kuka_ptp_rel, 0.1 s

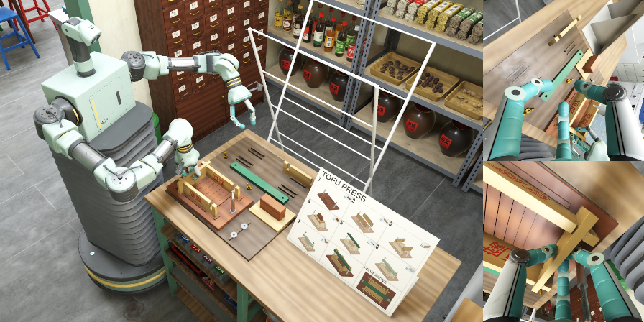R joints 78 13 -79 104 -143 119 60, 449 19 79, 5 7 -100, -97 22 -3, 7, tips 0 -18 146, 4 4 144, -9 5 143. L joints 66 56 -45 114 -140 98 -4, 570 269 219, 58 -28 -77, 71 -30 64, 40, tips 0 28 146, 24 -14 146, -24 -14 147. Torso joints 350. Base. Camera 1169 -868 1243, -35 63 -69, 87 49 1

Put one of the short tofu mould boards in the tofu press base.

R: GRIP(0.0)
R: SET_middle({middle_x -1.1, middle_y -0.9, middle_z 0.3})
